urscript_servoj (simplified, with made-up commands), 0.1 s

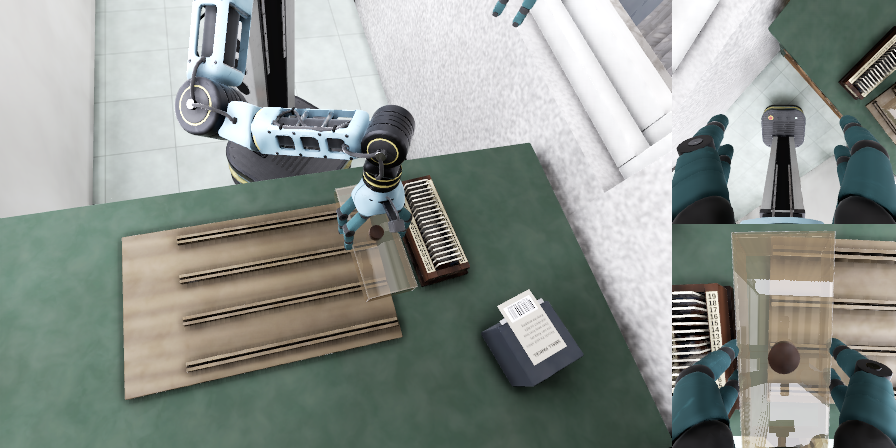R joints 22 52 -10 102 44 -103 145, 489 -427 99, 19 -18 -97, -67 -74 1, 85, tips 18 -50 132, 19 51 132, -19 51 132, -19 -51 132. L joints 120 6 -99 64 -61 98 -32, 494 -4 336, 0 0 -100, 0 -100 0, 112, tips 19 66 131, 19 -66 131, -19 -66 131, -19 66 131. Torso joints 678. Base. Camera 526 -727 759, -14 38 -92, 84 54 10
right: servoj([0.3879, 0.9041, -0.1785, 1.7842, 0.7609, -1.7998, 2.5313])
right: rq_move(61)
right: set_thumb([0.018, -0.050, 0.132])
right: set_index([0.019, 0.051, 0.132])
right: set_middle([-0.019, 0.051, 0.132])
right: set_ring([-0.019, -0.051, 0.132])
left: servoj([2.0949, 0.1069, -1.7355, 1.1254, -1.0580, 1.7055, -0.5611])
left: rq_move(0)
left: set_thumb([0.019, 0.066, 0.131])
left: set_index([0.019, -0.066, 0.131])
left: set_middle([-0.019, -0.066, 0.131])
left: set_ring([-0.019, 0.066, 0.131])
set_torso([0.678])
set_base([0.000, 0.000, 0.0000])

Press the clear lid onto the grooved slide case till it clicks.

right: servoj([0.5750, 0.7510, -0.3415, 1.7009, 0.6628, -1.8471, 2.5793])
right: rq_move(95)
right: set_thumb([0.018, -0.020, 0.130])
right: set_index([0.019, 0.002, 0.124])
right: set_middle([-0.019, 0.003, 0.125])
right: set_ring([-0.019, -0.003, 0.125])
left: servoj([2.0948, 0.1079, -1.7350, 1.1269, -1.0574, 1.7051, -0.5604])
set_base([0.000, 0.000, 0.0001])
